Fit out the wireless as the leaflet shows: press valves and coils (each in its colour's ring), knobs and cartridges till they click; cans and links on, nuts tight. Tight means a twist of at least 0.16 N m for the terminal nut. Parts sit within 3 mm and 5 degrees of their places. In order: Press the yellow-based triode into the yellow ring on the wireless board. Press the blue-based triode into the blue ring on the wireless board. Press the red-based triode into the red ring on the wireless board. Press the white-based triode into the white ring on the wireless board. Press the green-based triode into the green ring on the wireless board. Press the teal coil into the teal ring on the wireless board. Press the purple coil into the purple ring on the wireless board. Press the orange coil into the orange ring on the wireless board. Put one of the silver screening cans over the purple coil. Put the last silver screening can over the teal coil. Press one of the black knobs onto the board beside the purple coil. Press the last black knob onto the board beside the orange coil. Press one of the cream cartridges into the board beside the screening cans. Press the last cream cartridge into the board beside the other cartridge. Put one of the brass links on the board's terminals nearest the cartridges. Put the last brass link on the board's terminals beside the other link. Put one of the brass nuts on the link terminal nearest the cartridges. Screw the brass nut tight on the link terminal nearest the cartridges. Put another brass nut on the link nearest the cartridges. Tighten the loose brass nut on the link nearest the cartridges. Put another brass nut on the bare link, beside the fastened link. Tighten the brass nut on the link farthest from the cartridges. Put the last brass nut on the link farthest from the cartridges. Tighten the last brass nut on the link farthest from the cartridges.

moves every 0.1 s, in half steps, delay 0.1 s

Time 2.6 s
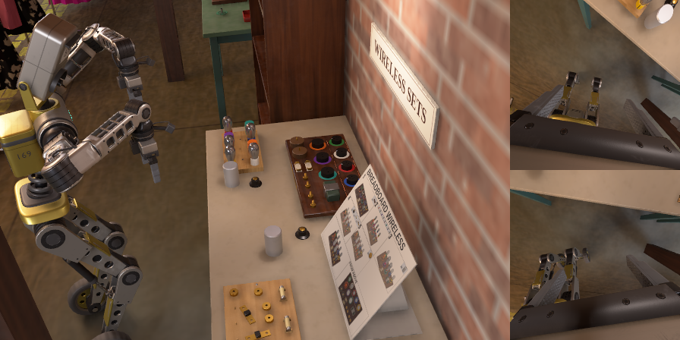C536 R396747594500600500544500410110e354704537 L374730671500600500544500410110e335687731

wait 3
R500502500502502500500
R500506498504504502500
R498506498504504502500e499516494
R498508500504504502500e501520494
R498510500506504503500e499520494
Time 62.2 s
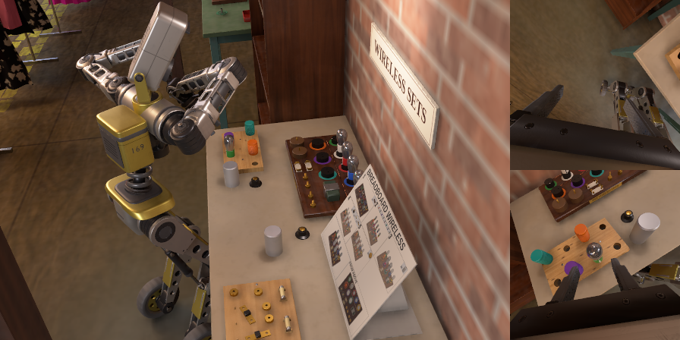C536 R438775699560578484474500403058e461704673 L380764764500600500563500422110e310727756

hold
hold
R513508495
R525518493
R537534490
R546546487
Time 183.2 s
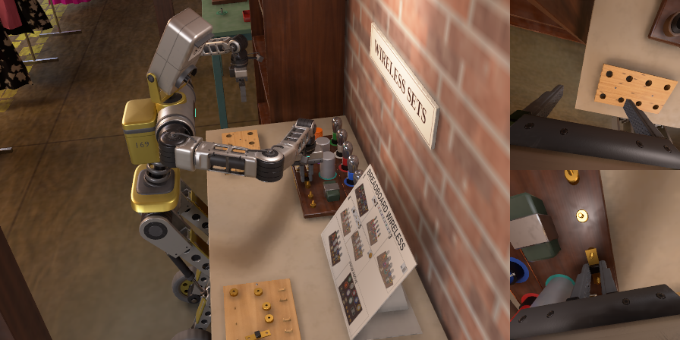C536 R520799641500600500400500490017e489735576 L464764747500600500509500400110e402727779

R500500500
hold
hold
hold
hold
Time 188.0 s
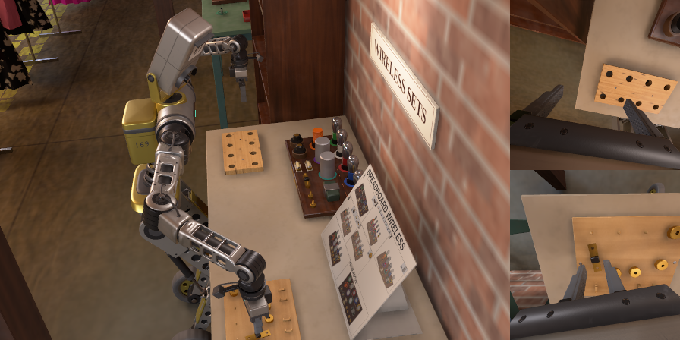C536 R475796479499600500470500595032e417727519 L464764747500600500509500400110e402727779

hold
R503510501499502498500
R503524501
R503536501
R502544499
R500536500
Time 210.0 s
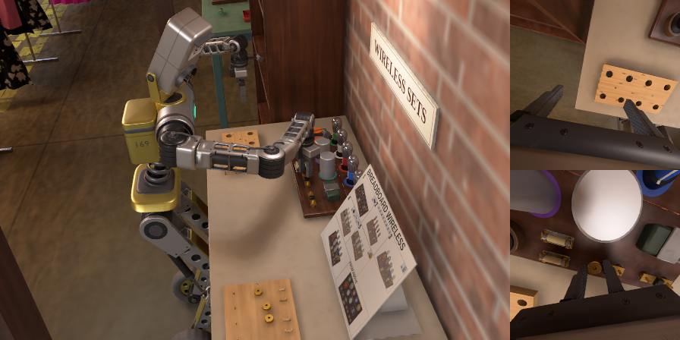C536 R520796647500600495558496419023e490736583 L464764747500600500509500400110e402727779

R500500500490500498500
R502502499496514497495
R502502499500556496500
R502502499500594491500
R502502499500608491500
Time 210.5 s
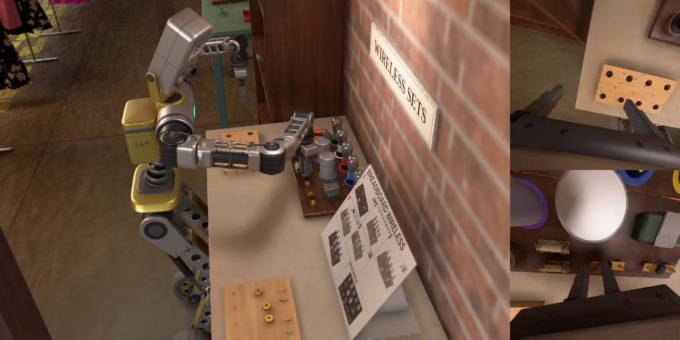C536 R520796647500600491523492403023e491736585 L464764747500600500509500400110e402727779

R504502498502610490500
R504502498501610488500
R504502498499610489500
R503502496499610489500
R503500496499610489500
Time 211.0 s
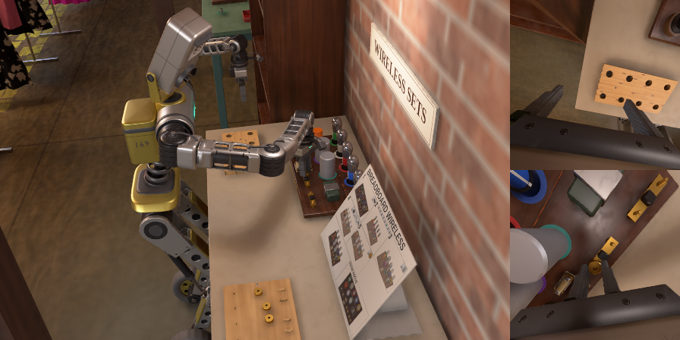C536 R520796647500600492427495432023e491737585 L464764747500600500509500400110e402727779

R503500496501610488500
R501500497501612488500
R501500497501612488500
R501502497500610491500
R501500497500610491500
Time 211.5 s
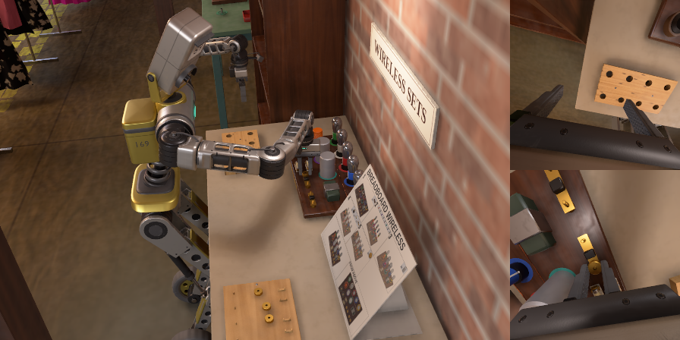C536 R520796647500600492408503539023e490740585 L464764747500600500509500400110e402727779

R501500497499610489500
R501500497499610489500
R501502497499610489500
R501502497499610489500
R501502497499610489500
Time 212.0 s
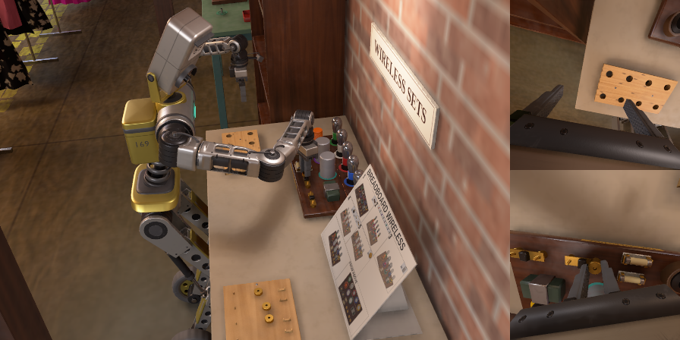C536 R520796647501600492489508599023e490742585 L464764747500600500509500400110e402727779

R501502497499610489500
R501500497499610489500
R501500497500610491500
R501500497500610491500
R501500497499610489500e494524506
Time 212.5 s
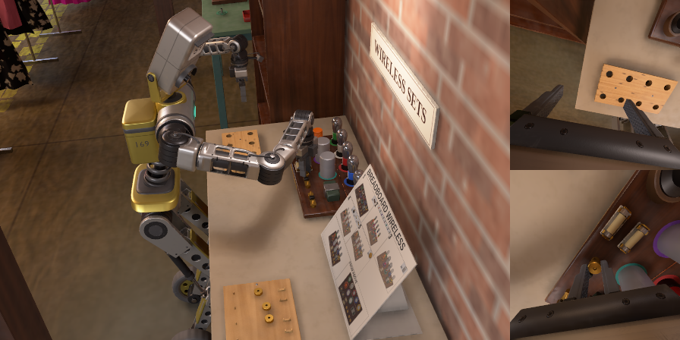C536 R520796647500600492574505567023e489745586 L464764747500600500509500400110e402727779

R501500497499610489500
R501500497502610490500
R501500497500596491500
R501500497500554496500
R501500497499518498500
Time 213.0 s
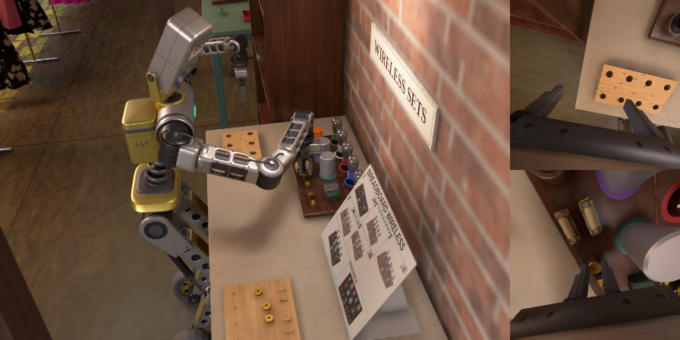C536 R520796647500600491599499488022e488750587 L464764747500600500509500400110e402727779

hold
hold
R501500497499498498510
R501500497499498498508
hold
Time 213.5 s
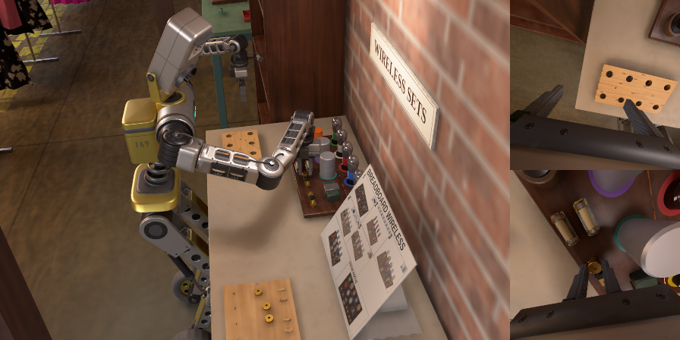C536 R520796646501600491599498486031e488750587 L464764747500600500509500400110e402727779

hold
R501500502501486502500
R501500502501440506500
R500500500498400510500
R500500500498386510500
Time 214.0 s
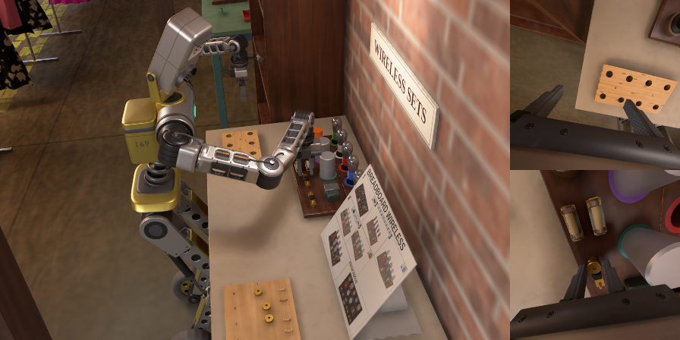C536 R520796646501600491596502528030e488748587 L464764747500600500509500400110e402727779

R500500500500384509500
R500500500500382509500
R502500499498382510500
R506500494498384510500
R506500494498384510500
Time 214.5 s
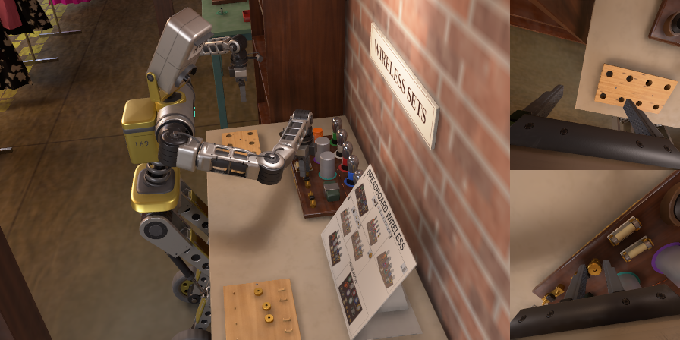C536 R520796646501600491506509599030e489744586 L464764747500600500509500400110e402727779

R500500500498382510500
R500500500498382510500
R500500500499384512500
R500500500501384511500
R500500500500382509500
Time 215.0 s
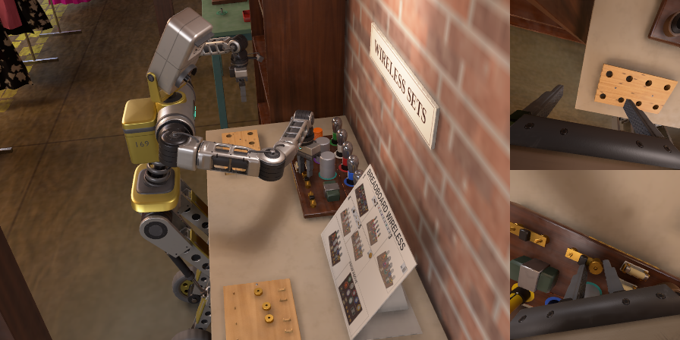C536 R520796646501600491418506557030e490740585 L464764747500600500509500400110e402727779

R500500500498382510500
R500500500499384512500
R500500500499384512500
R500500500498382510500
R500500500498382510500
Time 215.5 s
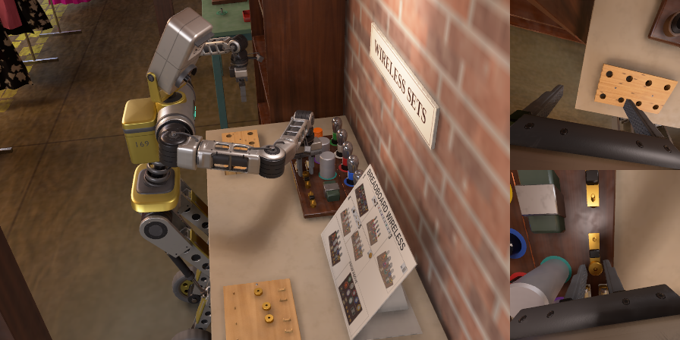C536 R520796646501600491413497451030e490738585 L464764747500600500509500400110e402727779

R500500500499384512500
R502500499499384512500
R504500495498384510500
R503500496498382510500
R500500500498382510500
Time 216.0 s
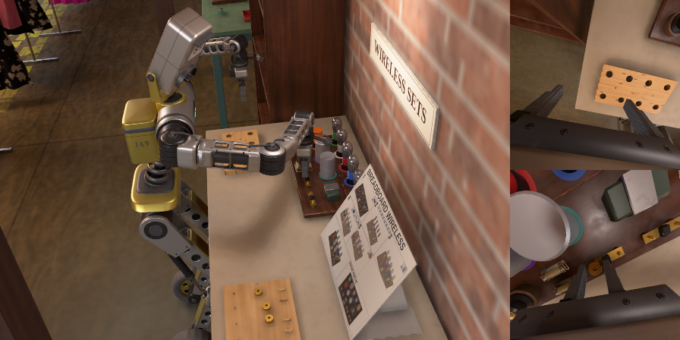C536 R520796646501600491518491402030e491735585 L464764747500600500509500400110e402727779

R500500500500398509500
R500500500501442506500
R500500500499482503489
hold
hold
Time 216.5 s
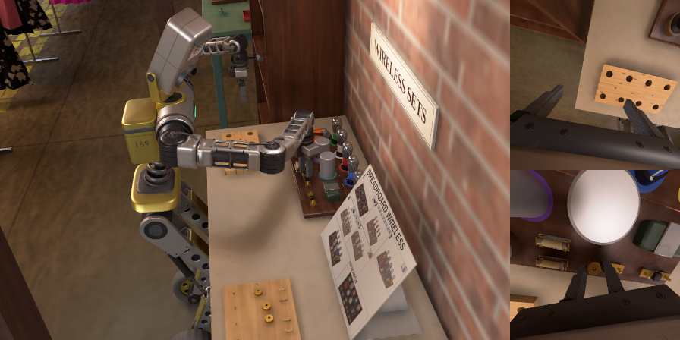C536 R520796647500600491553492415023e491735586 L464764747500600500509500400110e402727779

hold
R501500497501516497500
R501500497501560493495
R501500497500600491500
R501500497500616491500
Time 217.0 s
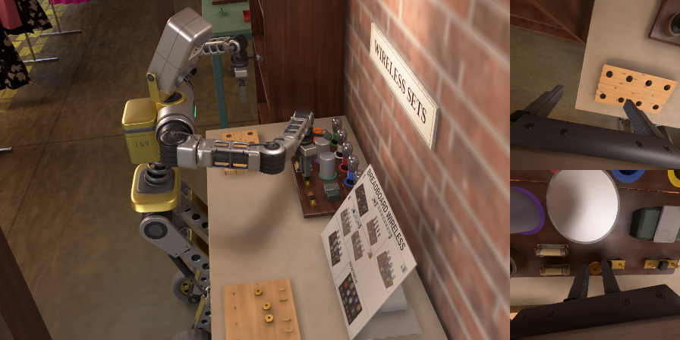C536 R520796647500600492514492401023e491735585 L464764747500600500509500400110e402727779

R501500497499620489500
R501500497501620488500
R501500497501618488500
R501500497501618488500
R501500497499620489500
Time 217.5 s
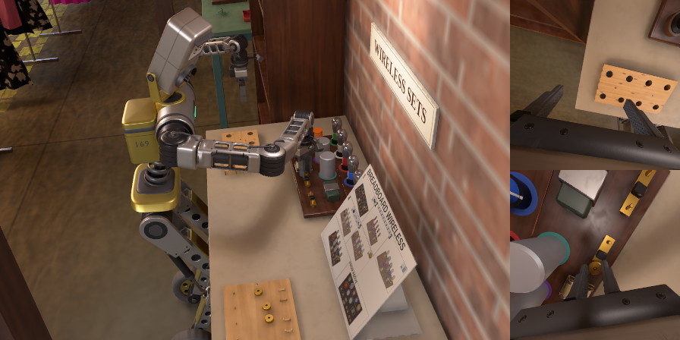C536 R520796647501600492411497454023e490737585 L464764747500600500509500400110e402727779

R502500499501620488500
R502500499501620488500
R502500499501618488500
R502500499501616488500
R502500499501618488500
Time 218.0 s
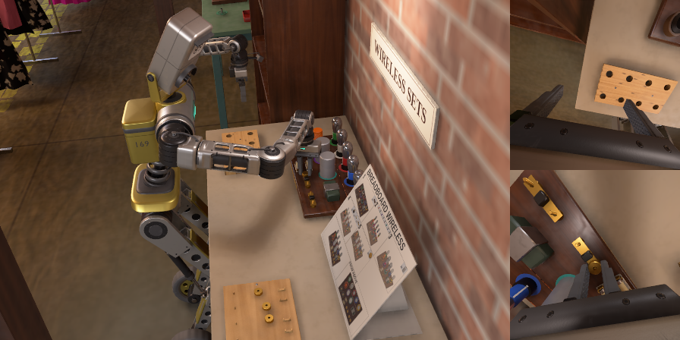C536 R520796647500600492421505561023e490740585 L464764747500600500509500400110e402727779

R502500499501618488500e497516499
R502500499499618489500
R502500499499618489500
R504500498498616488500
R504500498498616488500
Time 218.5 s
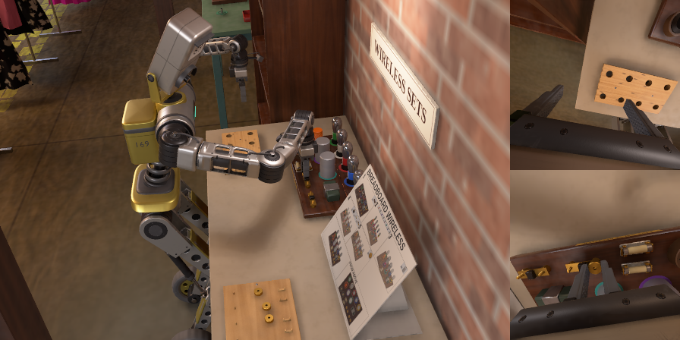C536 R520796647501600492509508599023e490743586 L464764747500600500509500400110e402727779

R503500496501618488500
R503500496501618488500
R501500497499618489500
R501500497499618489500
R501500497501618488500
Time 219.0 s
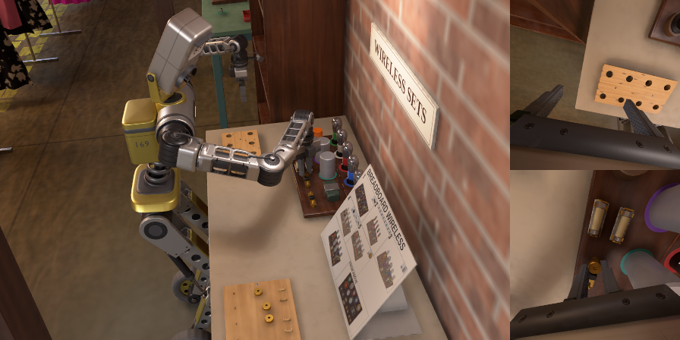C536 R520796647501600491594502534023e489747586 L464764747500600500509500400110e402727779

R501500497500602491500
R501502497500558496500
hold
hold
R501502497499500498510
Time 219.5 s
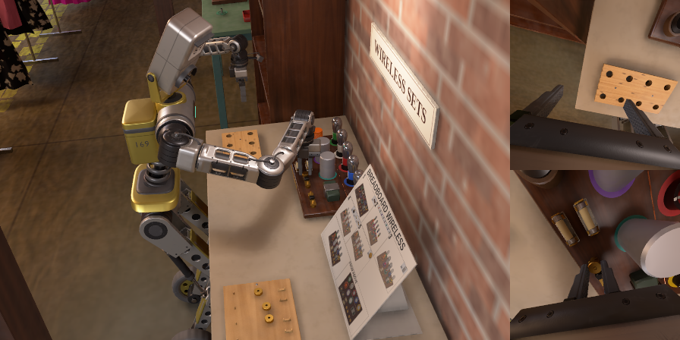C536 R520796647500600492599499486022e488749587 L464764747500600500509500400110e402727779

R501502497499500498508
R500500500498498501500
R499500503499462503500
R500500500499416507500
R500500500498390510500
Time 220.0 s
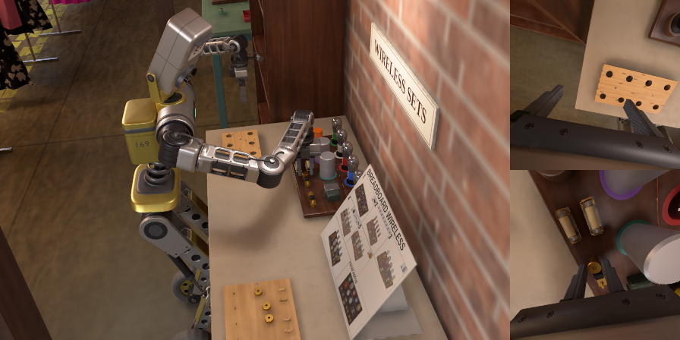C536 R520796646501600491599501517030e489748586 L464764747500600500509500400110e402727779

R500500500499384512500
R500500500499382512500
R500500500500382509500
R503500496500384509500
R503500496499384512500
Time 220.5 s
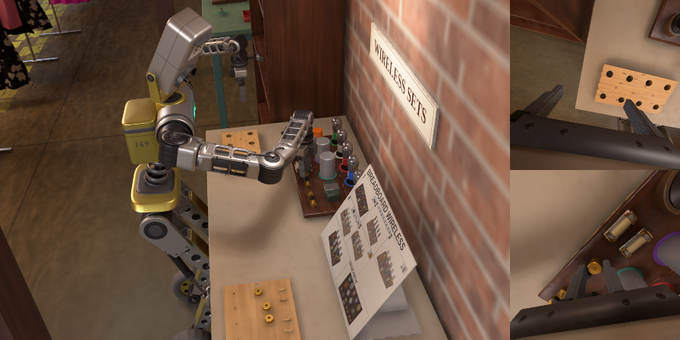C536 R520796647501600492527508596030e489743586 L464764747500600500509500400110e402727779

R502500499498382510500
R500500500498382510500
R500500500498384510500
R500500500501384511500
R500500500501382511500
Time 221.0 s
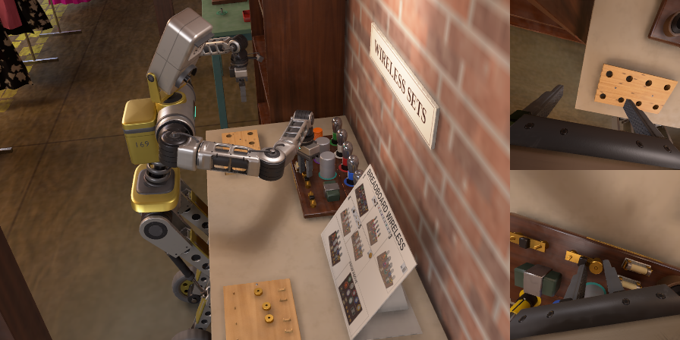C536 R520796646501600492418505557030e490740585 L464764747500600500509500400110e402727779

R500500500498382510500
R500500500498384510500
R499500503499384512500
R500500500499382512500
R500500500499382512500
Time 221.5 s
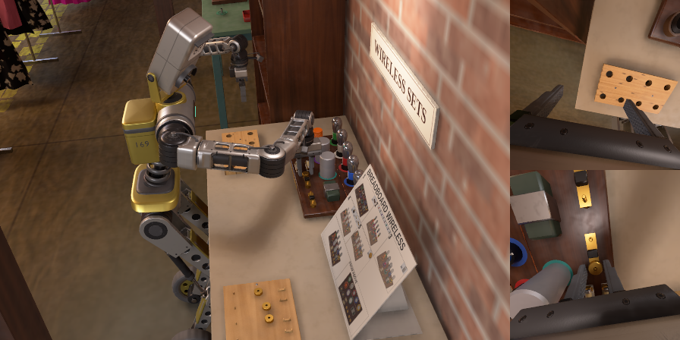C536 R520796647501600491408497461030e491737585 L464764747500600500509500400110e402727779

R500498500500384509500
R500500500500384509500
R500500500499382512500
R500500500499382512500
R500500500498384510500
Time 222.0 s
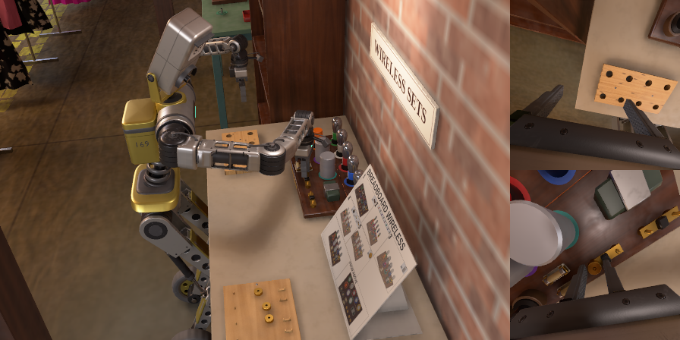C536 R520796647500600492495492400030e491735585 L464764747500600500509500400110e402727779

R500500500498384510500
R500500500499418507500
R500500500499466503489
hold
hold
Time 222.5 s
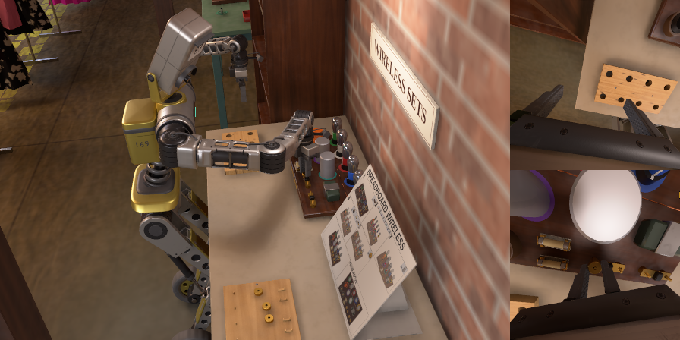C536 R520796647501600491553492415023e491734586 L464764747500600500509500400110e402727779

hold
R502500499500504500495
R502500499501536497500
R502500499501584493500
R502500499501610488500
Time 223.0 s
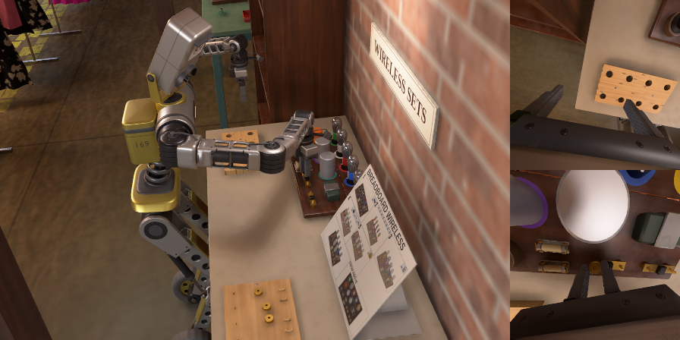C536 R520796647500600492524492403023e491735586 L464764747500600500509500400110e402727779

R502500499501616488500
R501500497501618488500
R501500497499618489500
R501500497499618489500
R501500497501618488500
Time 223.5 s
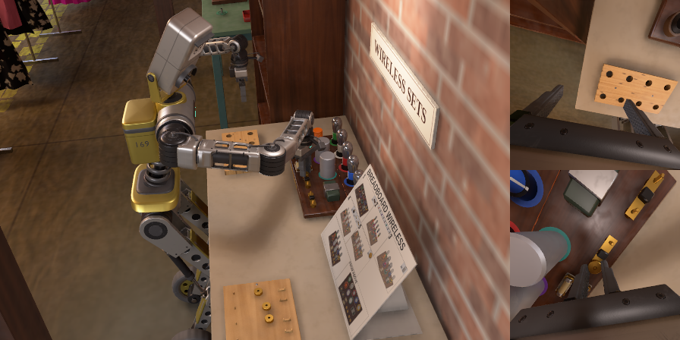C536 R520796647500600491423495437023e491737585 L464764747500600500509500400110e402727779

R501500497501616488500
R501500497501616488500
R501500497499618489500
R501500497499618489500e496518502
R501500497501618488500
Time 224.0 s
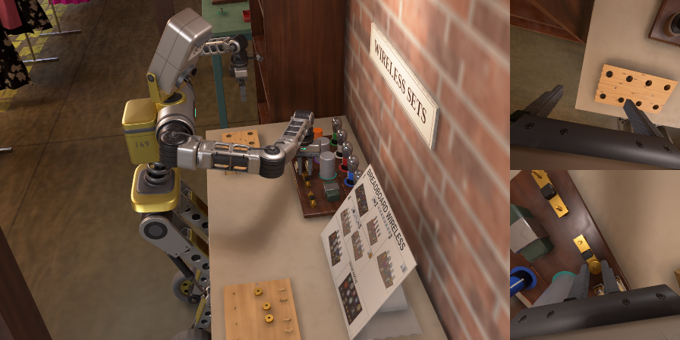C536 R520796647500600492415505552023e490740585 L464764747500600500509500400110e402727779

R501500497501616488500
R501500497499616489500
R501500497499618489500
R501500497499618489500
R501500497499618489500
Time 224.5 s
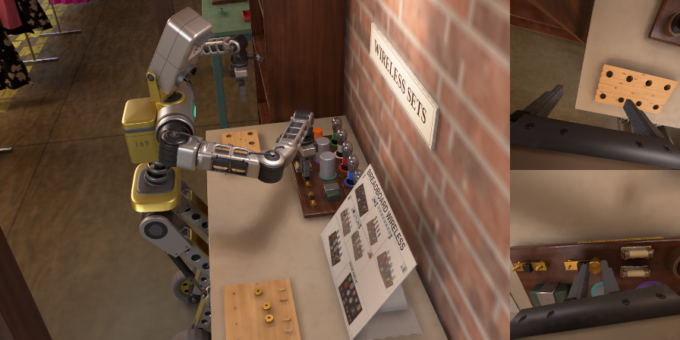C536 R520796647501600492510508599023e489743585 L464764747500600500509500400110e402727779

R501500497499618489500
R501500497499616489500
R501500497499616489500
R501500497499618489500
R501500497501618488500
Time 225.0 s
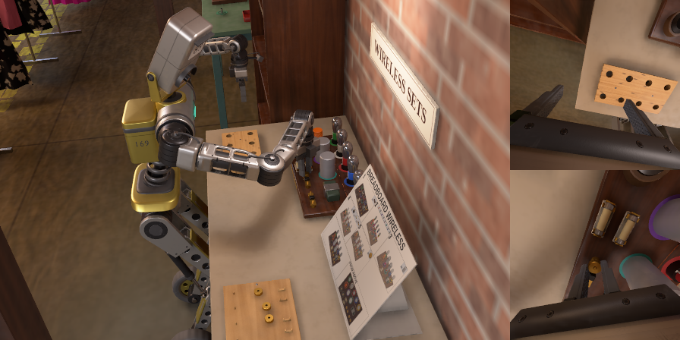C536 R520796647500600491590504544022e489747587 L464764747500600500509500400110e402727779

R501500497501616488500
R501500497501582493500
R501502497499534498500
hold
R501502497499500498500
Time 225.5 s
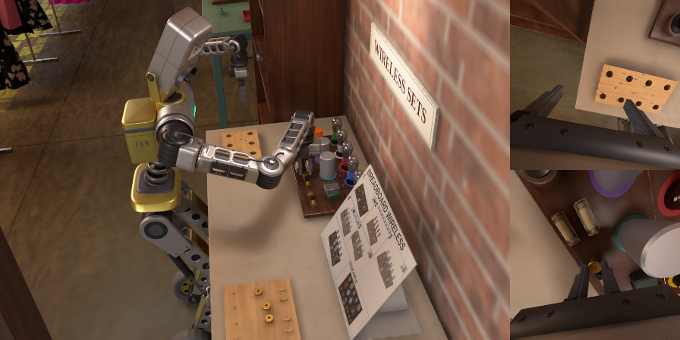C536 R520796647500600492599499486022e488749587 L464764747500600500509500400110e402727779

hold
R501502497497500499510
R501502497497498499508
R501500502500496500500
R501498502501466502500
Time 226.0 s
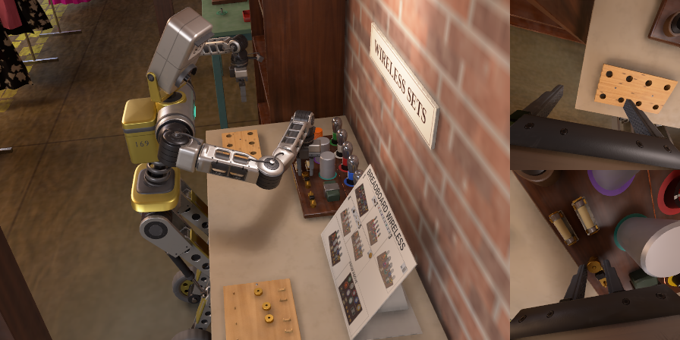C536 R520796646501600491599498487030e488749587 L464764747500600500509500400110e402727779

R500498500499422507500
R500500500498396510500
R498500501498390510500
R498500501500390509500
R500500500501390511500
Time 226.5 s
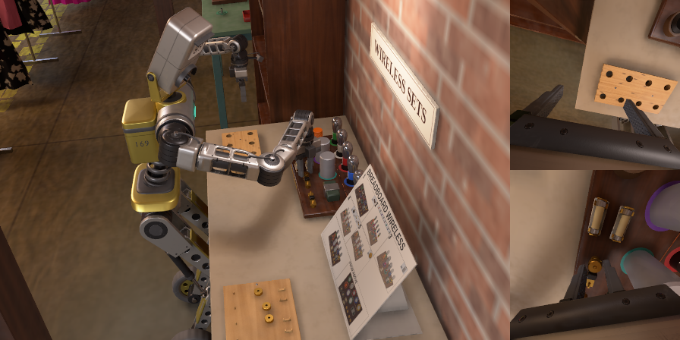C536 R520796647501600491563506578030e489745586 L464764747500600500509500400110e402727779

R502500499499390512500
R502500499498390510500
R498500501500390509500
R500500500500390509500
R500500500498390510500
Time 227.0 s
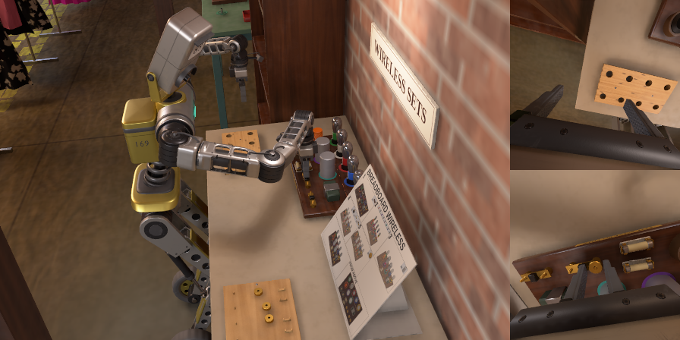C536 R520796646501600491473509596030e490742585 L464764747500600500509500400110e402727779

R500500500498390510500
R500500500500390509500
R500500500500390509500
R500500500499390512500
R500500500498390510500
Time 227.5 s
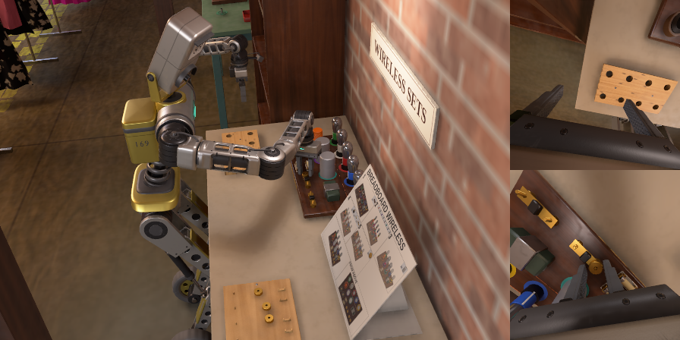C536 R520796646501600491403503524030e490739585 L464764747500600500509500400110e402727779

R501500502500390509500
R500500500498390510500
R500500500498390510500
R500500500499390512500
R500500500499390512500
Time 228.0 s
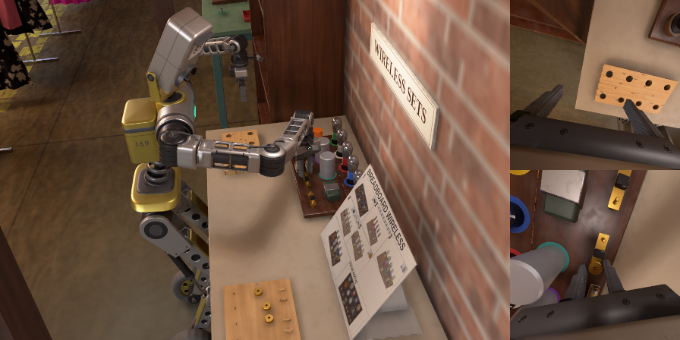C536 R520796646501600491432494427030e491737585 L464764747500600500509500400110e402727779

R500500500500390509500
R500500500500390509500
R500500500498390510500
R500500500498390510500
R500500500498392510500
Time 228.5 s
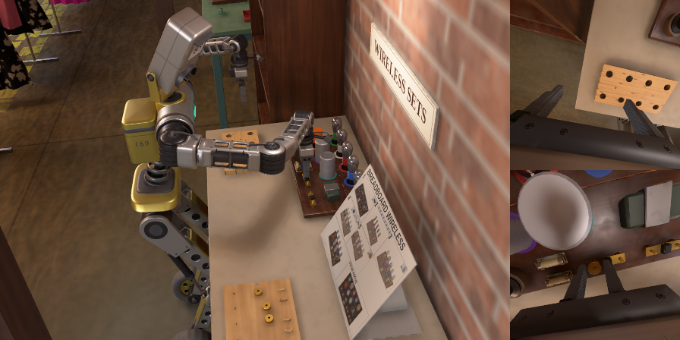C536 R520796647501600491530491405030e491735585 L464764747500600500509500400110e402727779

R500500500499424507500
R500500500499468503489
hold
R501500497500502500500
R501500497501530497500
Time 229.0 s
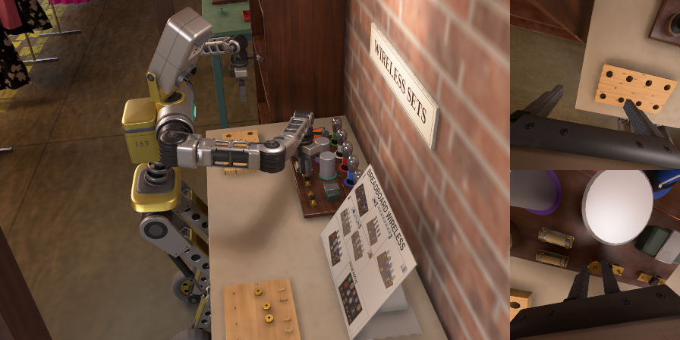C536 R520796647501600491561493421023e491734586 L464764747500600500509500400110e402727779

R501500497501570493496
R501500497500594491500
R501500497500600491500
R501500497500600491500
R501500497500600491500
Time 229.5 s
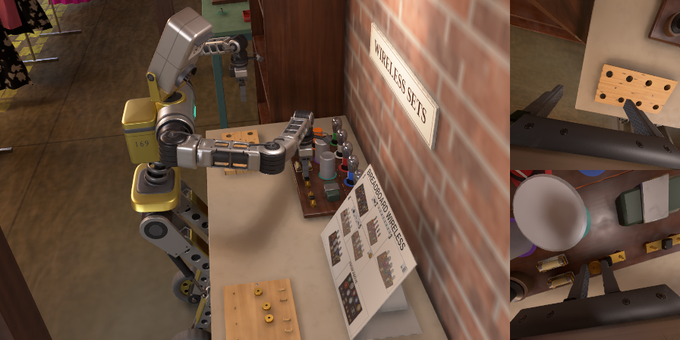C536 R520796647501600492484492402023e491735585 L464764747500600500509500400110e402727779

R501500497500600491500
R501500497500600491500
R501500497500600491500
R501500497500600491500
R501500497500600491500
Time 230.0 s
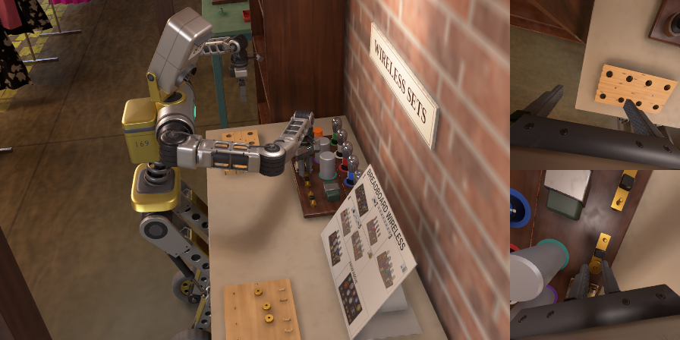C536 R520796647500600492411497455023e491737585 L464764747500600500509500400110e402727779

R501500497500598491500
R501500497501570493500
R501500497500530496510
R501500497499508498507
R500500500500500500500
